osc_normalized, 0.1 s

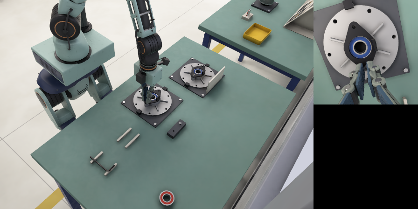R 353 103 925, -1 0 -100, 100 3 -1, 8. Camera 837 -453 1769, -39 51 -77, 75 66 5

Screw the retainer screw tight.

[0.001, 0.003, 0.000, -0.001, 0.000, -0.353, 1.00]
